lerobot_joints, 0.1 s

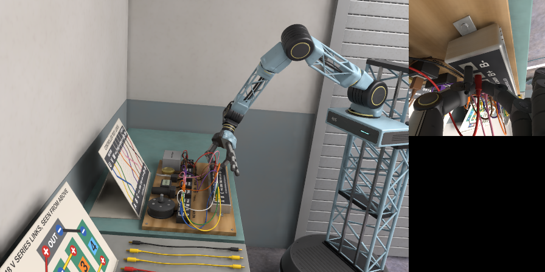R joints -4 60 -34 107 -75 -62 -52, 770 -106 905, 49 46 -74, -65 76 4, 6, tips 0 -13 174, 30 103 173, 0 16 177, -30 98 176. Torso joints 625. Base. Camera 1511 1387 1612, -39 -86 -32, -92 38 8
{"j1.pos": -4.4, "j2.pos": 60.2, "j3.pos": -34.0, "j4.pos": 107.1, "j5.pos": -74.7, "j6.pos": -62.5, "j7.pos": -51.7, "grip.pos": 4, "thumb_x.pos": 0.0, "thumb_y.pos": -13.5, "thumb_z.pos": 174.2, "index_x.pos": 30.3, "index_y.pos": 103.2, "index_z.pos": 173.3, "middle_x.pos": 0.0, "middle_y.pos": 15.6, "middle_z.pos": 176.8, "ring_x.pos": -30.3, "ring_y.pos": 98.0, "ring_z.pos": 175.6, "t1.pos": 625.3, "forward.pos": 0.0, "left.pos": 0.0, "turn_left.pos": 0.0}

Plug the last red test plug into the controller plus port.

{"j1.pos": -4.4, "j2.pos": 59.9, "j3.pos": -34.0, "j4.pos": 107.3, "j5.pos": -75.0, "j6.pos": -62.4, "j7.pos": -51.5, "grip.pos": 0, "thumb_x.pos": 0.0, "thumb_y.pos": 7.0, "thumb_z.pos": 164.0, "index_x.pos": 30.3, "index_y.pos": 109.0, "index_z.pos": 169.5, "middle_x.pos": 0.0, "middle_y.pos": -17.7, "middle_z.pos": 159.3, "ring_x.pos": -30.3, "ring_y.pos": 97.9, "ring_z.pos": 175.7, "t1.pos": 624.9, "forward.pos": 0.0, "left.pos": 0.0, "turn_left.pos": 0.0}
